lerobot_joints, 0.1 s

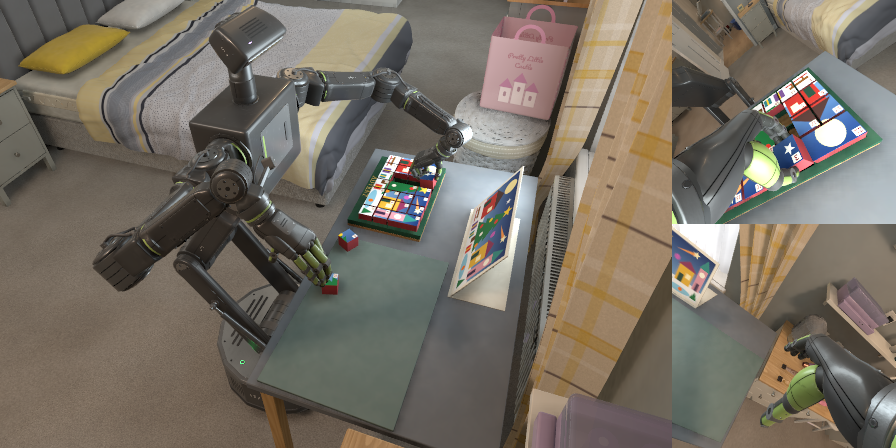R joints 99 94 -59 120 -87 91 -153, 352 -410 1177, 0 -1 -100, 100 0 0, 96, tips 15 -12 123, 21 106 124, 4 106 125, -13 107 122, -28 104 102. L joints 74 47 -90 68 92 -106 -157, 443 381 845, 8 8 -99, 100 -1 8, 41, tips 15 -18 124, 23 -73 125, 6 -73 125, -10 -43 56, -22 -42 51. Torso joints 434. Base. Camera 692 -1000 1909, -29 67 -68, 93 36 -4
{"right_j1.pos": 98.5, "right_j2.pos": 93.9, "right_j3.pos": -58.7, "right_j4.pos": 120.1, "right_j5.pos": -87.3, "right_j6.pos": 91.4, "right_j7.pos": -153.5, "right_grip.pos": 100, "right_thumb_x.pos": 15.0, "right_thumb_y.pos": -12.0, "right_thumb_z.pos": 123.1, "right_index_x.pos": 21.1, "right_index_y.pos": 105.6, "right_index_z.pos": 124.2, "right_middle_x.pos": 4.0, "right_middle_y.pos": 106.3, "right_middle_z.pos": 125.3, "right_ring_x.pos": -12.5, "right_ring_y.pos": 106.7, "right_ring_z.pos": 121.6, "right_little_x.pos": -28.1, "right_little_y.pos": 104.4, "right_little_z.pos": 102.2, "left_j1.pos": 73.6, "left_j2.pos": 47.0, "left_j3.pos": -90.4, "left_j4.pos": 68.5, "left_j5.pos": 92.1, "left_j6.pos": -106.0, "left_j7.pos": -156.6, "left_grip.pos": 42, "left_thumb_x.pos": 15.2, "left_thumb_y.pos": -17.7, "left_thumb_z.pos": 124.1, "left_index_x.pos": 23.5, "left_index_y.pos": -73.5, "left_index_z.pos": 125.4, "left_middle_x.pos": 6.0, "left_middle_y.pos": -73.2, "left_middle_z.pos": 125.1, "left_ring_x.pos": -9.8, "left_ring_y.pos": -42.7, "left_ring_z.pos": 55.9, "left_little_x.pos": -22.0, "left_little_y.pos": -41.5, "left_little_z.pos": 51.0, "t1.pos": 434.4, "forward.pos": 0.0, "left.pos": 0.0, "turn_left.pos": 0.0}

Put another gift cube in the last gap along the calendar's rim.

{"right_j1.pos": 98.6, "right_j2.pos": 93.9, "right_j3.pos": -58.7, "right_j4.pos": 120.1, "right_j5.pos": -87.3, "right_j6.pos": 91.4, "right_j7.pos": -153.5, "right_grip.pos": 100, "right_thumb_x.pos": 14.9, "right_thumb_y.pos": -12.0, "right_thumb_z.pos": 123.1, "right_index_x.pos": 21.1, "right_index_y.pos": 105.6, "right_index_z.pos": 124.3, "right_middle_x.pos": 3.9, "right_middle_y.pos": 106.3, "right_middle_z.pos": 125.3, "right_ring_x.pos": -12.6, "right_ring_y.pos": 106.7, "right_ring_z.pos": 121.6, "right_little_x.pos": -28.2, "right_little_y.pos": 104.3, "right_little_z.pos": 102.2, "left_j1.pos": 72.6, "left_j2.pos": 46.6, "left_j3.pos": -90.5, "left_j4.pos": 68.2, "left_j5.pos": 91.7, "left_j6.pos": -104.9, "left_j7.pos": -156.5, "left_grip.pos": 27, "left_thumb_x.pos": 15.9, "left_thumb_y.pos": -32.1, "left_thumb_z.pos": 121.6, "left_index_x.pos": 22.8, "left_index_y.pos": -66.8, "left_index_z.pos": 124.3, "left_middle_x.pos": 5.9, "left_middle_y.pos": -65.4, "left_middle_z.pos": 123.1, "left_ring_x.pos": -9.9, "left_ring_y.pos": -42.1, "left_ring_z.pos": 56.5, "left_little_x.pos": -21.4, "left_little_y.pos": -40.7, "left_little_z.pos": 51.6, "t1.pos": 434.4, "forward.pos": 0.0, "left.pos": 0.0, "turn_left.pos": 0.0}
